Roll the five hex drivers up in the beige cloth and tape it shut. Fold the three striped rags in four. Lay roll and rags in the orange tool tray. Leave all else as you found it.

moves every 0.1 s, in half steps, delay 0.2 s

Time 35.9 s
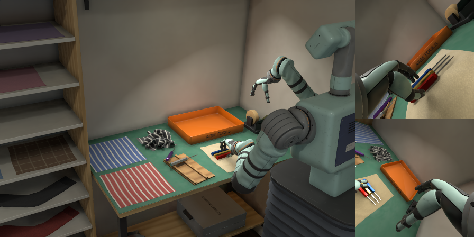C526 R600683679500600500441500581080t513490603i518589604m503590605e668688657 L564745662478588541542547422029t512482604i518440605m503439605e567713553

L480472486497498500500
L463482483496496499500
L446490479497496498500e466494486
L439494476497496498500e461492482
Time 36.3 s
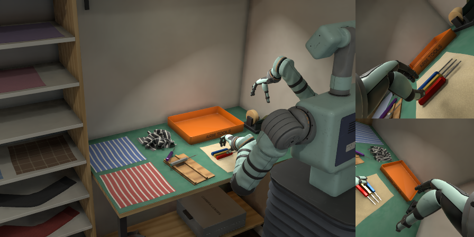C526 R600683679500600500441500581080t513490603i518589604m503590605e668688657 L562740660478589540543546422030t512482604i518440605m503439605e565713551

L434496475497494498500e463492483
L434498475497494498500
L436498477497494498500
L436496477497494498500
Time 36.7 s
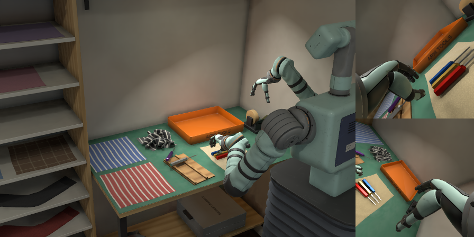C526 R600683679500600500441500581080t513490603i518589604m503590605e668689657 L547739655478590536547543423030t512482604i518440605m503439605e556711546

L436496477496496499500
L436496477496496499500
L433496477497494498500e462480488
L436498477495494497500
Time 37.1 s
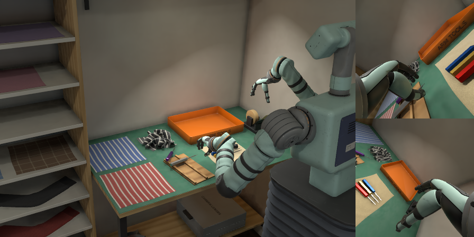C526 R600683679500600500441500581080t513490603i518589604m503590605e668689657 L532739650478592533550540423030t512482604i518440605m503439605e549709542

L436498477495494497500
L437498478497494498500
L443500480497496498500
L457508484
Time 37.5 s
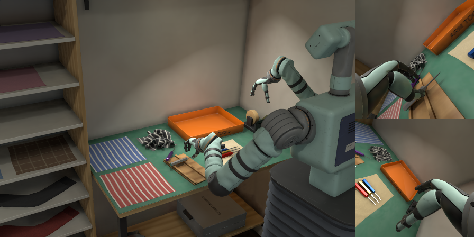C526 R600683679500600500441500581080t513490603i518589604m503590605e668688657 L519739645479593529554536424030t512482604i518440605m503439605e543706540

L473516493500498500500
L487524498
L496524499
L500520500
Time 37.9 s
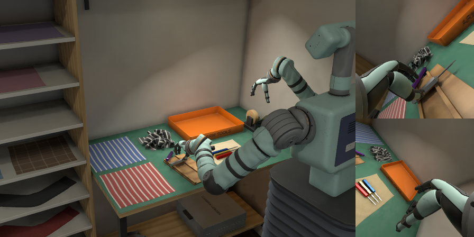C526 R600683679500600500441500581080t513490603i518589604m503590605e668688657 L510742642479594528556535425030t512482604i518440605m503439605e539703539

L503516500
L501510498
L501504498
hold
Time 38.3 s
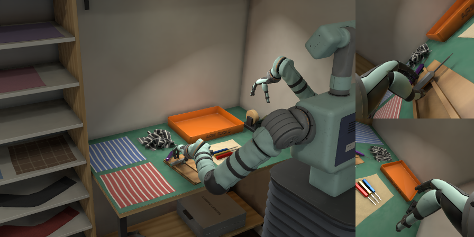C526 R600683679500600500441500581080t513490603i518589604m503590605e668688657 L509747643479594528556535425030t512482604i518440605m503439605e541704540

L501498498
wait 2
Lt501498501i500503500m500503500
Lt501492501i500509500m500509500
Lt500495500i500505500m500504500
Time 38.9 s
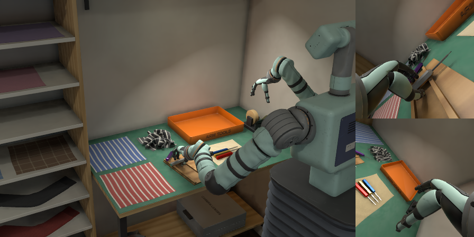C526 R600683679500600500441500581080t513490603i518589604m503590605e668688657 L509748643479594528556535425029t512482604i518440605m503440605e541704540

Lt500493498i500505499m500503499
Lt500497500i500503500m500503500
Lt500497500i500504500m500505500
Lt500502500i499500500m500502500
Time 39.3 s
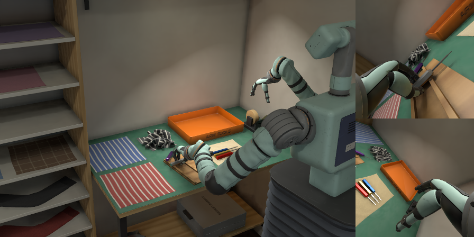C526 R600683679500600500441500581080t513490603i518589604m503590605e668688657 L509748643479594528556535425015t513475604i518447605m503446605e541704540

L501498498t501494498i499504498
Lt501487496i499508497m501502498
Lt502482494i500511496m501504498
Lt501485495
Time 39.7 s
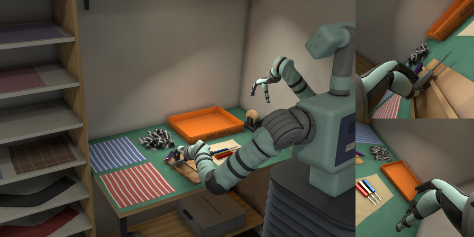C526 R600683679500600500441500581080t513490603i518589604m503590605e668688657 L509748643479594528556535425013t513474604i517448605m503448605e541704540

Lt501484495i500512496m500506498
hold
hold
hold
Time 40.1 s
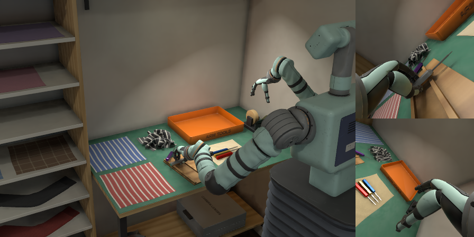C526 R600683679500600500441500581080t513490603i518589604m503590605e668688657 L509748643479594528556535425011t513472604i518449605m504448605e541704540

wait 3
L501494498
L501488498
L501480498e489492502
L501474498
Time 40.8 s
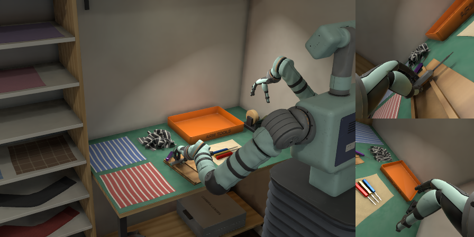C526 R600683679500600500441500581080t513490603i518589604m503590605e668688657 L509747643479594528556535425011t512472604i518449605m504448605e541704540

L503468500
L506464502498500499500
L517466507497502498500t503484494
L530472516495502497500
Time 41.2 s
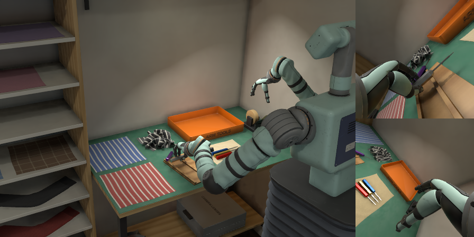C526 R600683679500600500441500581080t513490603i518589604m503590605e668688657 L509741643479594527556534425011t512472604i518449605m504448605e539703539

L544484524493502495500
L557492530492504494500
L562494534492506494500
L563494532490506493500
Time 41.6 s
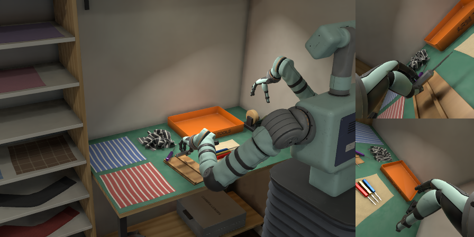C526 R600683679500600500441500581080t513490603i518589604m503590605e668688657 L517738647483596524556529423011t513472604i518449605m504448605e540703543

L563494532490506493500e519496545
L562494534492504494500e520494548
L560496533491504496500
L563496532490506493500
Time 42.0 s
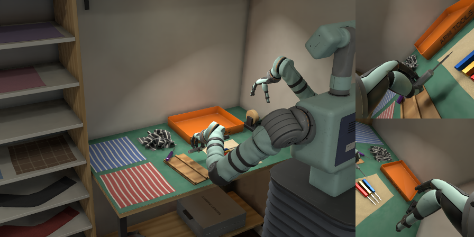C526 R600683679500600500441500581080t513490603i518589604m503590605e668688657 L532738655489598517554520418011t513472604i518449605m504448605e546703554

L563494532490506493500
L563494532492504494500e519480550
L563494532492504494500e511472550
L558496532492506494500e520476548
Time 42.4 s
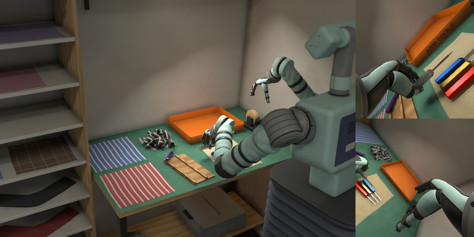C526 R600683679500600500441500581080t513490603i518589604m503590605e668688657 L546738663494599509551511415011t513472604i518449605m504448605e552701564

L552500527492504494500e526482543
L542506520493504495500
L525514513497502498500
L512522504498500499500
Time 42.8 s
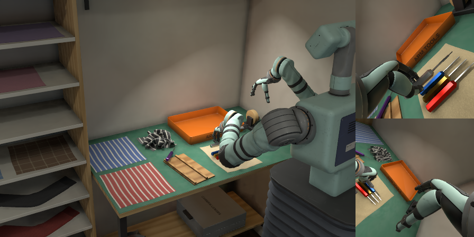C526 R600683679500600500441500581080t513490603i518589604m503590605e668688657 L558739669498600503549504413011t513472604i518449605m504448605e557697573

L504522498
L500518497
L500514497
L500510497
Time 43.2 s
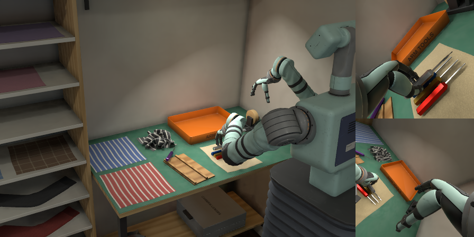C526 R600683679500600500441500581080t513490603i518589604m503590605e668688657 L559744670498600502549503413011t513472604i518449605m504448605e559696575

L501504498
L500502497
hold
hold
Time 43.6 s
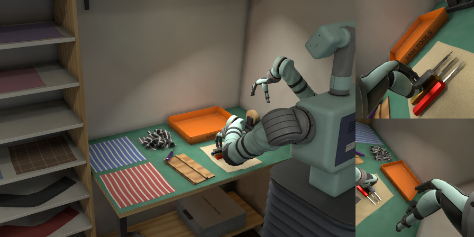C526 R600683679500600500441500581080t513490603i518589604m503590605e668688657 L559746670498600502549503413011t513472604i518449605m504448605e559697575

hold
hold
L501498498
L502502497
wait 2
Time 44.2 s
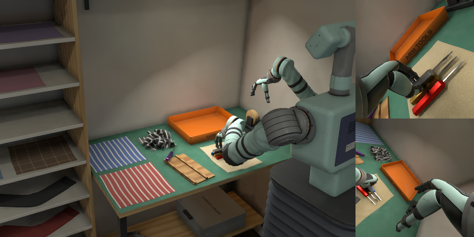C526 R600683679500600500441500581080t513490603i518589604m503590605e668688657 L559747670498600502549503413011t513472604i518449605m504448605e559697575

hold
Lt501492497i499506498m500503499
Lt500499500i500501500m500501500
Lt500501500i500499500m500499500
Lt500501500i500498500m500498500
Lt500501500i500498500m500497500
Lt500502500i500497500m500497500
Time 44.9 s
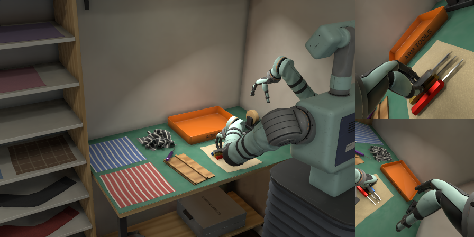C526 R600683679500600500441500581080t513490603i518589604m503590605e668688657 L560747670498600502549503413014t513474604i518448605m504447605e559697575

Lt500503500i500497500m500497500
hold
Lt500502500i500498500
Lm500499500
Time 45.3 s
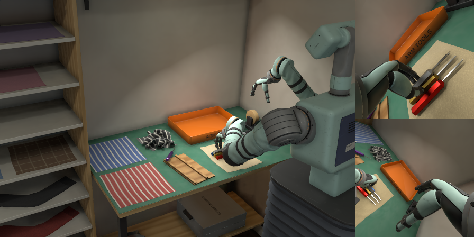C526 R600683679500600500441500581080t513490603i518589604m503590605e668688657 L560747670498600502549503413020t513477604i518444605m503444605e559697575

Lt500501500
Lt500501500
Li499500500
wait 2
L500494497t500503500i500497500m500497500
L500488497
L500482497m500498500
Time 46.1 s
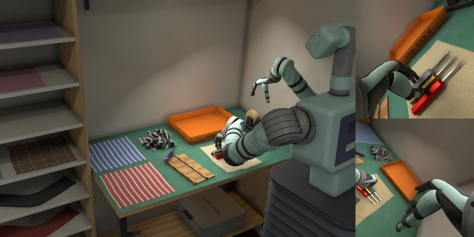C526 R600683679500600500441500581080t513490603i518589604m503590605e668688657 L560747670498600502549503413023t513478604i517443605m503442605e559697575

L500476497
L498470496
L493468495500498500500
L482472494500492503500
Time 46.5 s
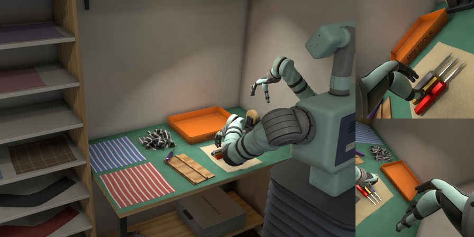C526 R600683679500600500441500581080t513490603i518589604m503590605e668688657 L559743670498600503549503413029t513481604i518440605m503440605e558697574

L465478490504486505500
L452488485504482508500
L441494483504478508500
L437496482504476508500
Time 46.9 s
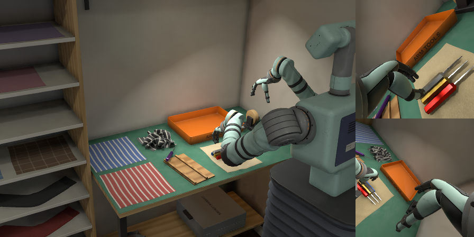C526 R600683679500600500441500581080t513490603i518589604m503590605e668688657 L554738669496600504555506417029t513481604i518440605m503440605e557697573

L437498482505476511500e483494496
L436498484504476512500e484492498
L434498483502474511500
L437498482503474510500
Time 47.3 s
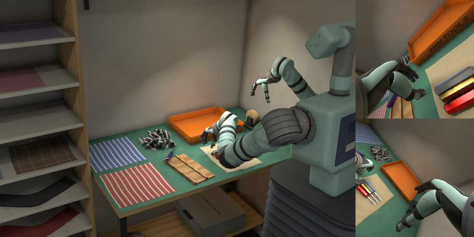C526 R600683679500600500441500581080t513490603i518589604m503590605e668688657 L541738666489599505567511427029t513481604i518440605m503440605e554697571

L436496484503476510500
L436498484502476511500
L437498482499474512500
L437498482499474512500
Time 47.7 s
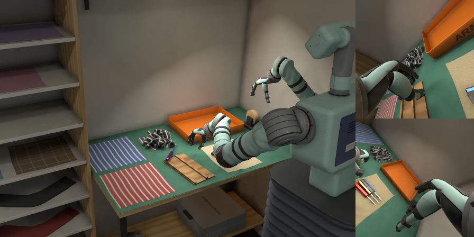C526 R600683679500600500441500581080t513490603i518589604m503590605e668688657 L526739662481598504579518441029t513481604i518440605m503440605e552696571

L436498484502474511500
L437498485500474510500
L440498484500476510500
L450502487499480509500
